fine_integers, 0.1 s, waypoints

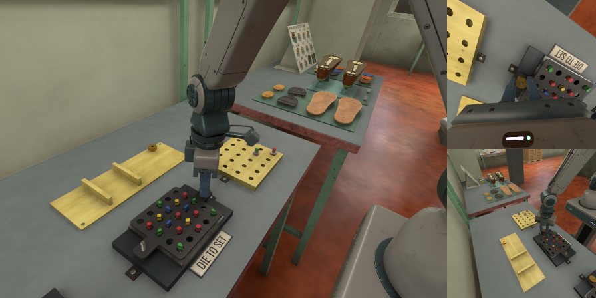R 478 29 60, 0 0 -100, -62 78 0, 23. Base. Camera 208 360 448, 48 -69 -55, -78 -62 9
47763,2943,5959,10305,-29665,-1,2318,0,0,0

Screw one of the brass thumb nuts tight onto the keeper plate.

47740,2933,5979,10253,-29691,3,0,0,0,7
